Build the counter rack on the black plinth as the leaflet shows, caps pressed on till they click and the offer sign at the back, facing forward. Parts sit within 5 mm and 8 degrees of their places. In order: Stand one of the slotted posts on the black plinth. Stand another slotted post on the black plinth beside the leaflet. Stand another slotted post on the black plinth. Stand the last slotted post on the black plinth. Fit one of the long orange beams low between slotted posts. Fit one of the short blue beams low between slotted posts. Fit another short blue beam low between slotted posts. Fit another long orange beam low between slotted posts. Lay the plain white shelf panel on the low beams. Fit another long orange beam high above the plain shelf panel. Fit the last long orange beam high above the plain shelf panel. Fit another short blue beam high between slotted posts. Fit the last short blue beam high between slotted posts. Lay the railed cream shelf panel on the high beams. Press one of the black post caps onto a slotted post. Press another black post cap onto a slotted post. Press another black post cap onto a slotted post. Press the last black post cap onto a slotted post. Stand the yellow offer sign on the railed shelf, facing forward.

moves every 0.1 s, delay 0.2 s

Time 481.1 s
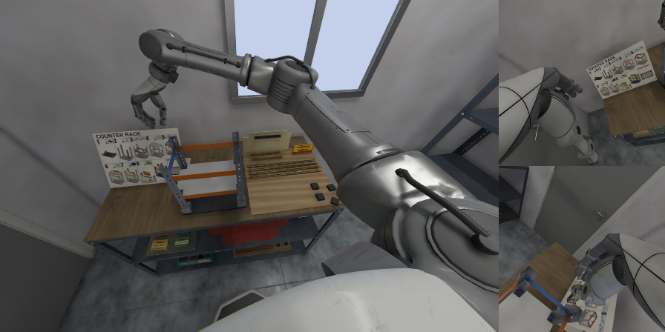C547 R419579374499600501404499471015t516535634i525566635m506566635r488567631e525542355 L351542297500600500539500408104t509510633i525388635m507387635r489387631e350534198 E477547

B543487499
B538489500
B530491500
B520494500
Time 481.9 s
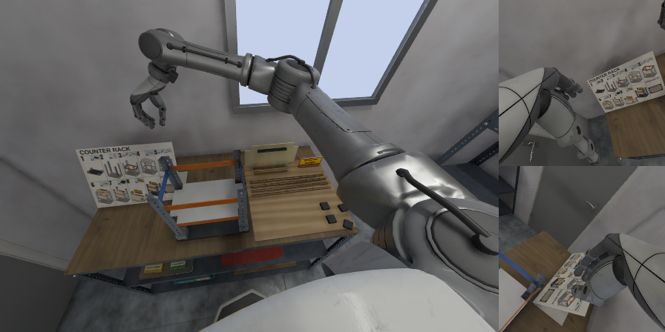C548 R420580371499600500404499471015t516535634i525566635m506566635r488567631e526541351 L351542295500600499539499408104t509510633i525388635m507387635r489387631e351532192 E477547

hold
hold
hold
hold
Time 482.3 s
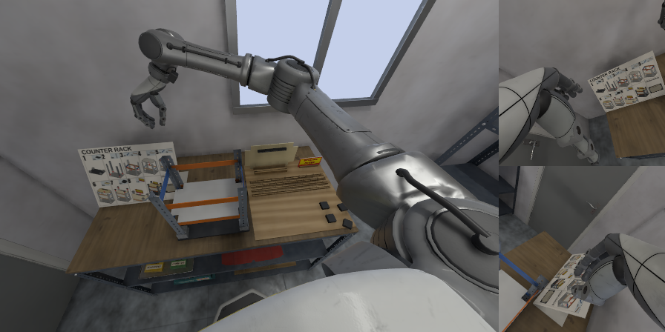C547 R420579372499600501404499471015t516535634i525566635m506566635r488567631e526542354 L351542296500600500539500408104t509510633i525388635m507387635r489387631e350533195 E477547

hold
hold
hold
R511498505502498499500
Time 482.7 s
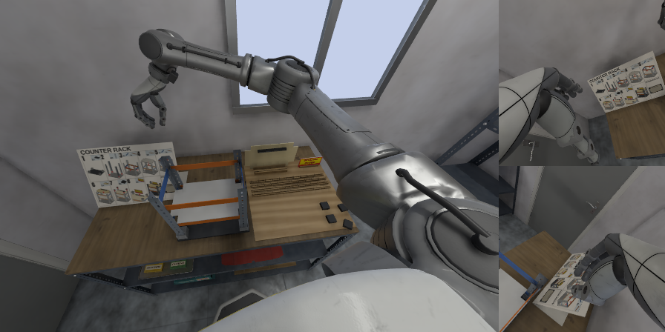C548 R420580372499600500404499471015t516535634i525566635m506566635r488567631e526542353 L351542296500600500539500408104t509510633i525388635m507387635r489387631e351533194 E477547

R520498512504496497500t500499500i500501500m500501500r501501500
R531501518507494495500
R539505521510492494500r500501500
R544510521512491492500
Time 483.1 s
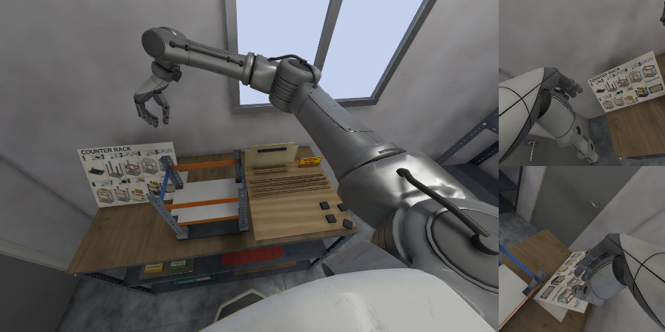C548 R423579375500600503405501468015t516535634i525567635m506566635r488567631e528541353 L351542296500600500539500408104t509510633i525388635m507387635r489387631e351533195 E477547

R545512521513490491500e520497503
R543515520513489491500e518497503
R541516519513489491500e519498502
R539517516513489491500
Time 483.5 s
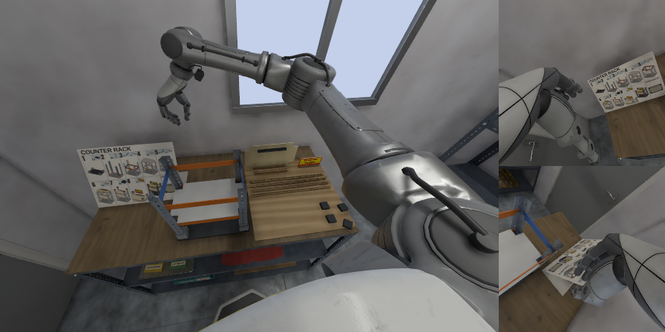C548 R439583384509598519411516458017t516534634i525567635m506567635r488568631e537541355 L351542296500600500539500408104t509510633i525388635m507387635r489387631e350533194 E477547

R539517515513489490500
R538518513513489490500
R538520512513490491500
R536520510513490492500
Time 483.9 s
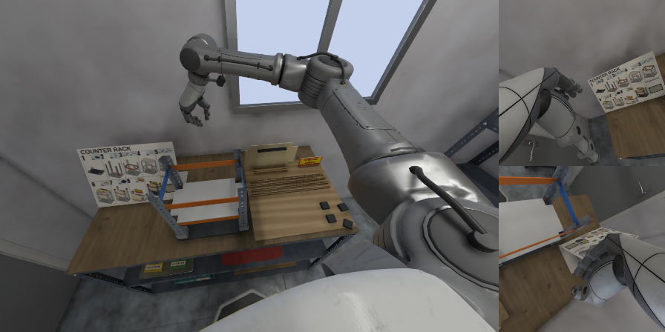C548 R455589393516591539421536450017t516534634i525567635m506567635r488568631e547540356 L351542296500600500539500408104t509510633i525388635m507387635r489387631e350533194 E477547

R536521510513489491500
R535521509513489491500
R535522508513489491500
R535523507513489491500
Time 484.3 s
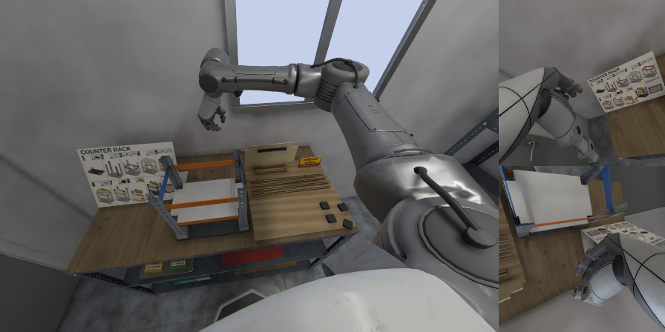C548 R470598399519579558435554447017t516534634i525567635m506567635r488568631e557543356 L351542296500600500539500408104t509510633i525388635m507387635r489387631e350533194 E477547

R535524506514489491500e523508497
R535525506514489492500e524508496 Le499501503
R535526505513489492500
R536529504513490491500
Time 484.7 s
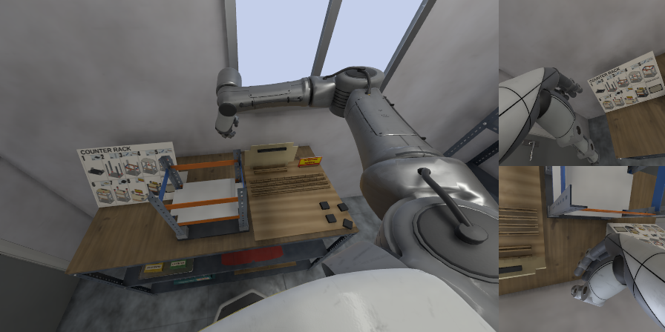C548 R484607403517564575451571450017t516534634i525567635m506567635r488568631e568547355 L351542296500600500539500408104t509510633i525388635m507387635r489387631e350533194 E477547

R536527505514490491500
R536529504513489492500
R536530503513489492500
R537532501514489492500
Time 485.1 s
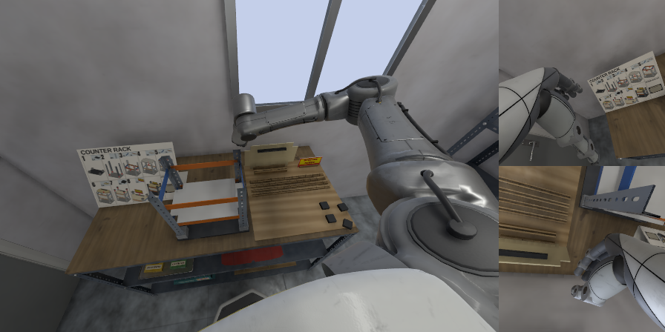C548 R495616406513549586465584458017t516534634i525567635m506567635r488568631e578551352 L351542296500600500539500408104t509510633i525388635m507387635r489387631e350533194 E477547

R538534500514489491500
R539536500514489491500
R540538500513489492500
R538538499512490493500
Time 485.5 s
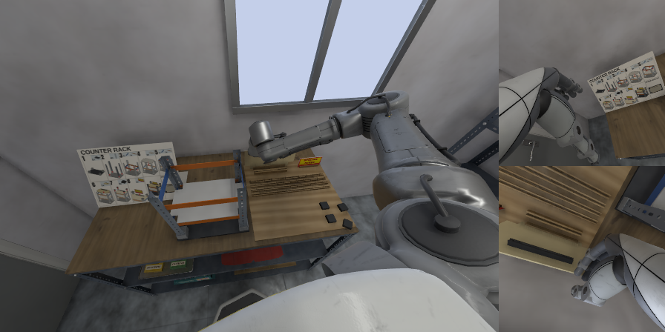C548 R510628408503531595481594470017t516534634i525567635m506567635r488568631e590559347 L351542296500600500539500408104t509510633i525388635m507387635r489387631e350533194 E477547

R536536499511491493500
R529530499509493495500
R521523499507495496500
R511512499504497498500
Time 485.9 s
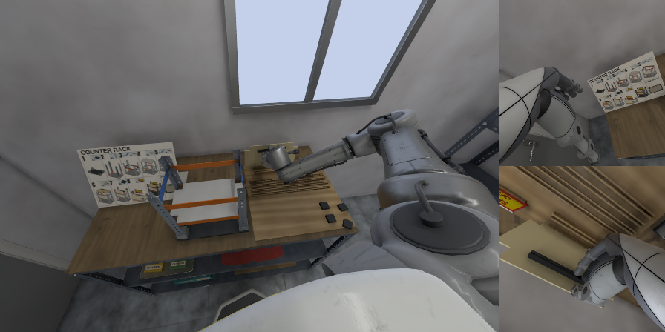C548 R524643408492514599495599486017t516534634i525567635m506567635r488568631e599569341 L351542296500600500539500408104t509510633i525388635m507387635r489387631e350533194 E477547

hold
hold
hold
hold
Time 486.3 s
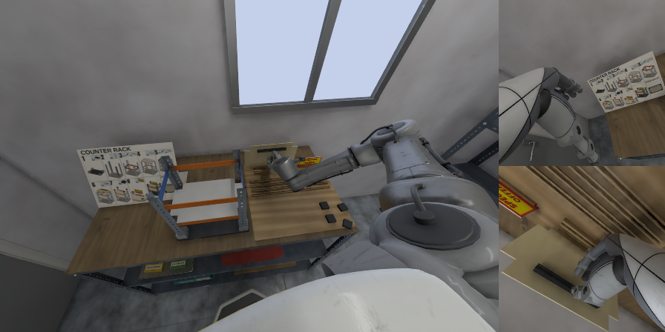C548 R531651408486506599501600494017t516534634i525567635m506567635r488568631e602573338 L351542296500600500539500408104t509510633i525388635m507387635r489387631e350533194 E477547

hold
R500499500
R500499501
hold
hold
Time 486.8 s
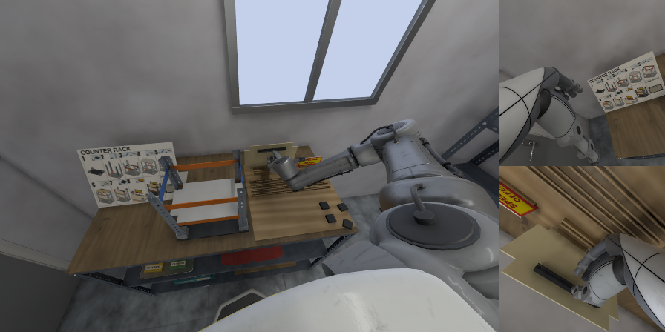C548 R531651408486506599501600494017t516534634i525567635m506567635r488568631e602573338 L351542296500600500539500408104t509510633i525388635m507387635r489387631e350533194 E477547

hold
R499500508
R498500518
R497500524
R497500524e487499508
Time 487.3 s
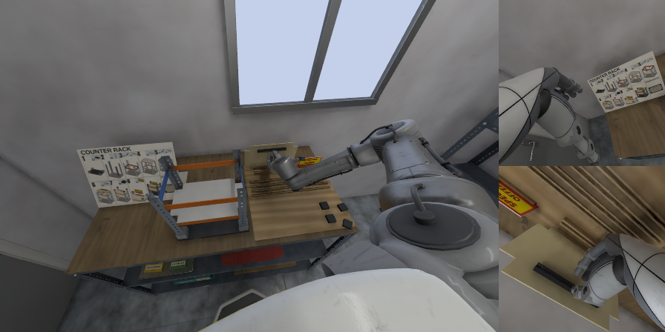C548 R531651409486506599501600494017t516534634i525567635m506567635r488568631e601573338 L351542296500600500539500408104t509510633i525388635m507387635r489387631e350533194 E477547

R497500521
R498500516
R500499509
hold
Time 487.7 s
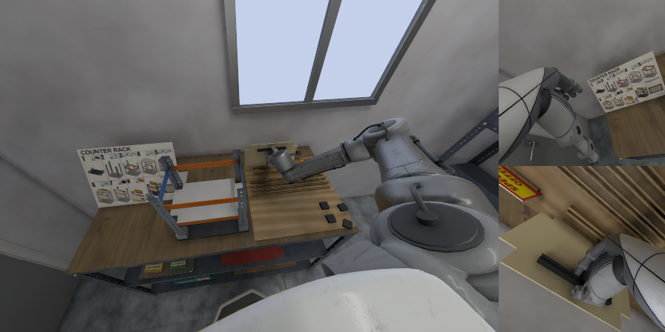C548 R529652420486506599501600494017t516534634i525567635m506567635r488568631e597574341 L351542296500600500539500408104t509510633i525388635m507387635r489387631e350533194 E477547

hold
Rt500501500i500499500m500499500r500498500
R500500500t501504500i500496500m500496500r500495500
Rm500496500r500495500
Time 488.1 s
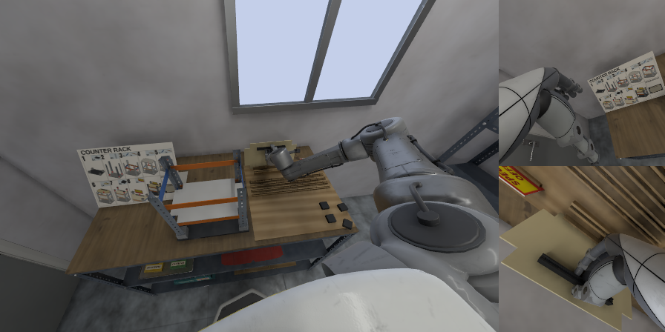C548 R529651422486506599501600494016t516535634i525567635m506567635r488568631e596574342 L351542296500600500539500408104t509510633i525388635m507387635r489387631e350533194 E477547

Rt501504500i500496500m500496500r500495500
Rt501504500i500495500m500501500
Rt500501500i500499500m500499500r500499500
Rt501508498i499497499m500497499r500497499
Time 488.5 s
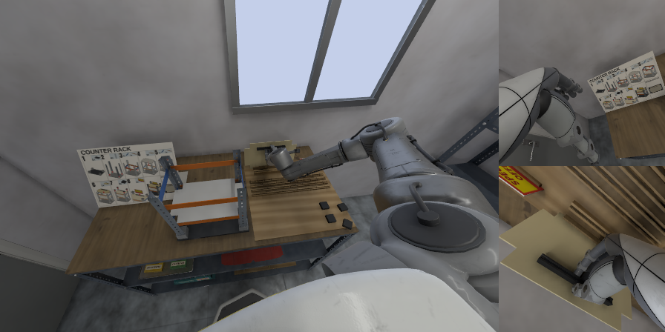C548 R529652422486506599501600494011t516537634i525564635m506564635r488564632e596574342 L351542296500600500539500408104t509510633i525388635m507387635r489387631e350533195 E477547

Rt501515495i499493497m500495498r500496499
Rt502520493i498490496m500494498r500495498
R501499500t502519493
R501498500t502519493i498489496m500494498
R501493500t502519493
R501487500t502519493
R500478500t501518493
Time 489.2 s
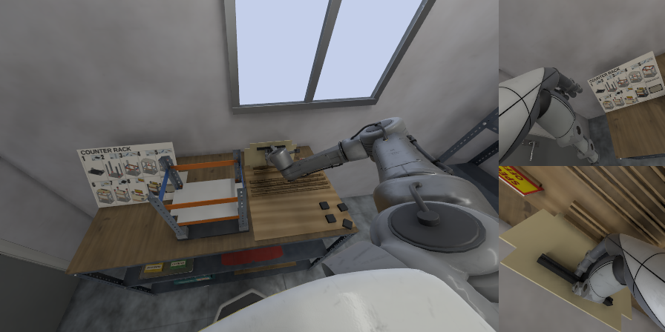C548 R529652422486506599501600494007t517539634i524562635m506563635r488562632e596574342 L351542296500600500539500408104t509510633i525388635m507387635r489387631e350533194 E477547

R500472499t501518493
R500471498t501518493
R501474499t501518493
R500484499t501518493
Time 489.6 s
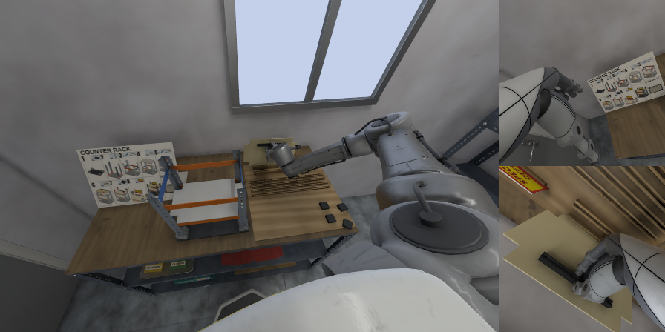C548 R529645422486507599501600494007t517540634i524563635m507563635r488562631e597569342 L351542296500600500539500408104t509510633i525388635m507387635r489387631e350533194 E477547

R501493500t501518493
Rt501518493
Rt501518493
R501497498t501518493
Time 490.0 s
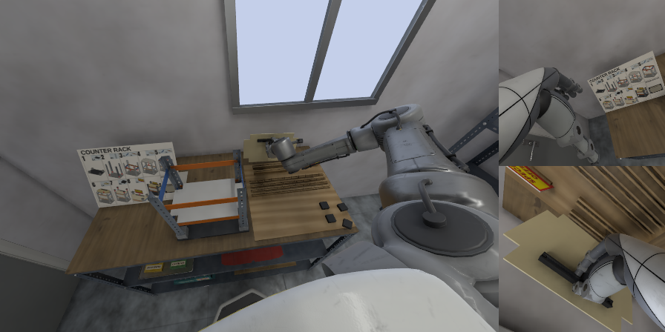C548 R529638422486507599501600494007t517540634i524563635m507563635r488562631e599564342 L351542296500600500539500408104t509510633i525388635m507387635r489387631e350533194 E477547

R500487498499500500500t501518493
R500473498497499499500t501518493
R498458499494498498500t501518493
R496449498492497498500t501518493
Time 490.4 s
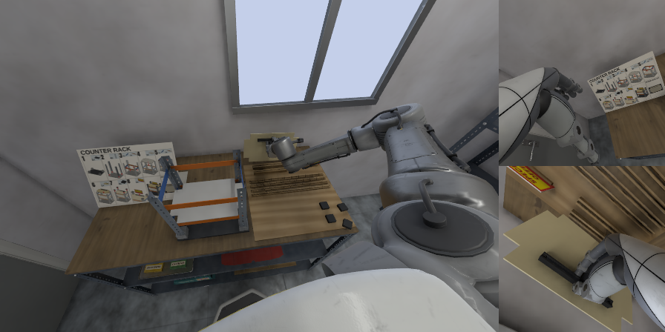C548 R529636422486507599501600493007t517540634i524563635m507563635r488562631e599563342 L351542296500600500539500408104t509510633i525388635m507387635r489387631e350533194 E477547

R492443496490497497500t500518493m499494497
R489441495488497496500t500518493e494447501
R484440493486497496500t500518493r501497499
R480442491485497496500t500518494
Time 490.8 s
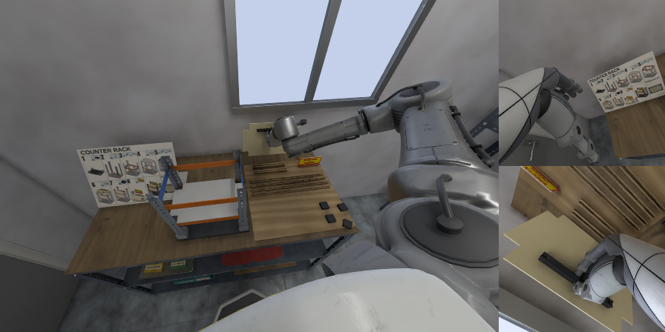C548 R527618421483518597505598483007t517540634i524563635m506562635r488561631e601547341 L351542296500600500539500408104t509510633i525388635m507387635r489387631e350533194 E477547

R475446487483497495500t500518494
R471448485482498495500t500518494
R466453482482499495500t500518493
R463459479481499495500t500518493
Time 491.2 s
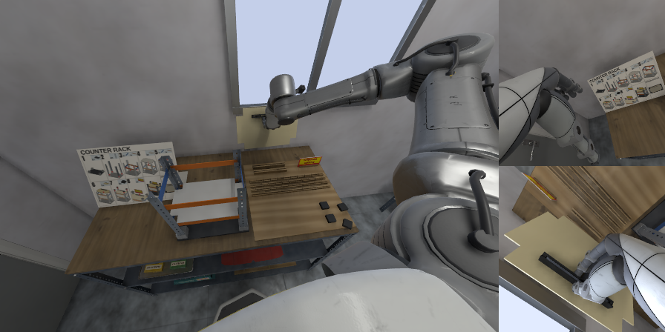C548 R520596417480538590512592463007t517540634i524563635m506562635r489561631e597527342 L351542296500600500539500408104t509510633i525388635m507387635r489387631e350533194 E477547

R460466476480499494500t500518493
R458471473480500494500t500518493e448480512
R458479472480500495500t500518493e447485511
R459485471480501495500t500518493e446490510
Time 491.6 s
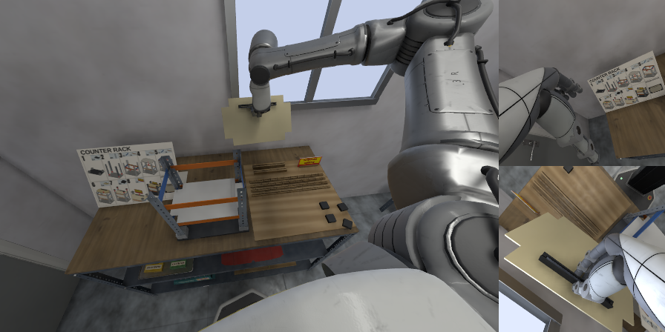C548 R505581409481562576519579441007t517540634i524563635m506562635r489561631e582515345 L351542296500600500539500408104t509510633i525388635m507387635r489387631e350533194 E477547

R461491470480501495500t500518494e446497509
R461495469480501495500t499518494e446502508
R462500469480502496500t499518493e447507507
R464504469480502496500t499518493e448509505
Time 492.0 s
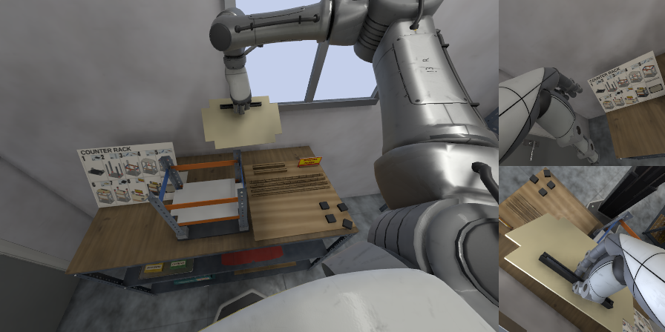C548 R489575396487581557524558422007t517540634i524563636m506562635r489561631e563511348 L351542296500600500539500408104t509510633i525388635m507387635r489387631e350532194 E477547

R465508468480502496500t499518493
R465511466481502496500t499518493
R466515465481503496500t499518493
R468518465480503497500t499518493e454525500
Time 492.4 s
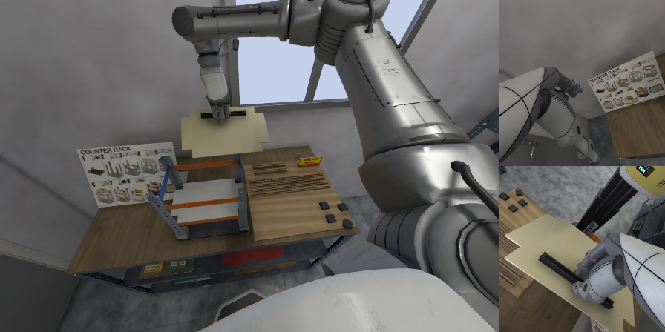C548 R474577383494595532525532409007t517540634i524563636m506562635r489561631e543513350 L351542296500600500539500408104t509510633i525388635m507387635r489387631e350532194 E477547

R471520465481502497500t499518493e458526498
R474521467484502498500t499518493e464526498
R481520474488502499500t499518493e473524499
R489519482491502499500t499518494e481520498
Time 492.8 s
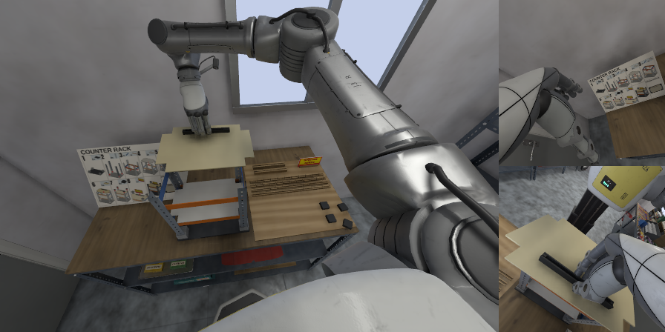C548 R460585367500600505523505403007t517540634i524563636m506562635r489561631e527522350 L351542296500600500539500408104t509510633i525388635m507387635r489387631e351532194 E477547

R496519491t499518494
R500520496t499518493
R502513499t499518493r499498499
Rt498518493
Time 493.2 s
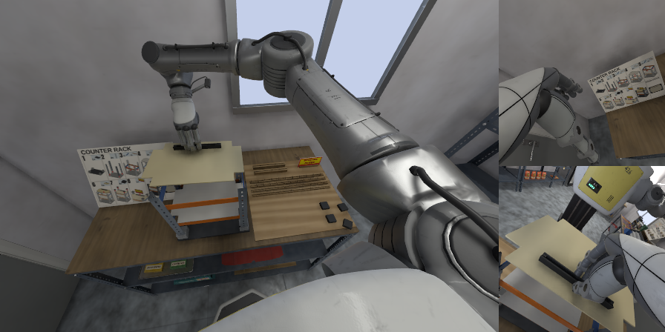C548 R454593359502600492520492402007t517540634i524563636m506562635r489561631e520530350 L351542296500600500539500408104t509510633i525388635m507387635r489387631e351532194 E477547

Rt498518493
Rt498518493
Rt498518493
Rt498518493
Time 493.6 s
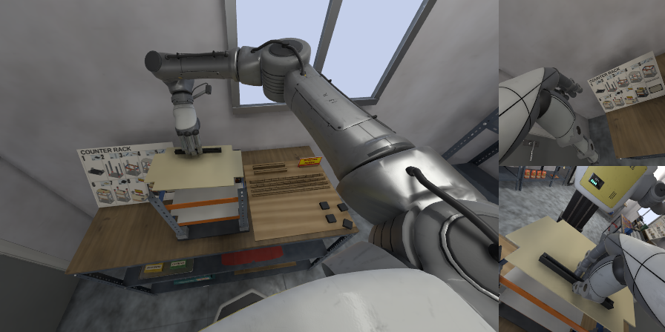C548 R454597359502600492520492402007t517540634i524563636m506562635r488561631e520532350 L351542296500600500539500408104t509510633i525388635m507387635r489387631e351532194 E477547

R503498499t498518493
R503499499499500500500t498518493
Rt498518493
Rt498518493
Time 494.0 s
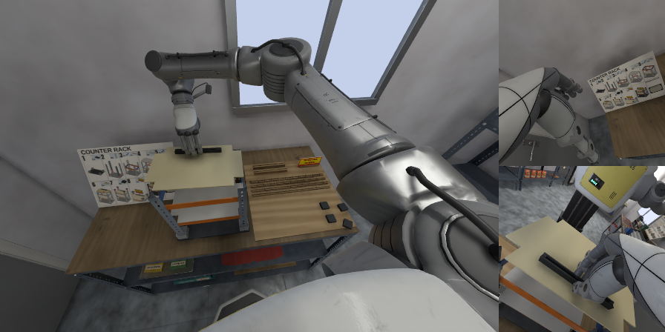C548 R454597359502600493520492402007t517540634i524563636m506562635r488561631e520532350 L351542296500600500539500408104t509510633i525388635m507387635r489387631e351532194 E477547

R502498498t498518493
Rt497518493
R502501499500499500500t497518493m501495498
R502506499500499499500t497518493
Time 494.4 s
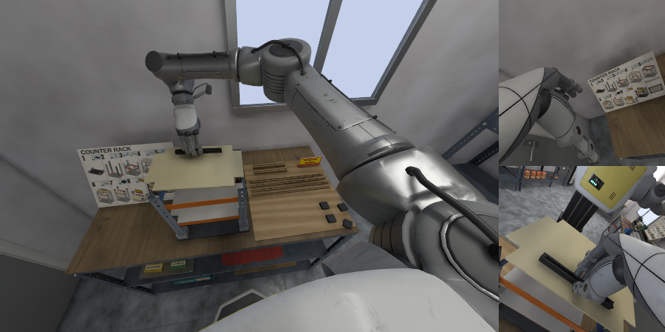C548 R454597359502600492520492402007t517540634i524563636m506562635r488561631e520532350 L351542296500600500539500408104t509510633i525388635m507387635r489387631e351532194 E477547

R502510498500498498500t497517493
R502510498500498497500t497517493
R502507498t497517494
R502503499t497517494
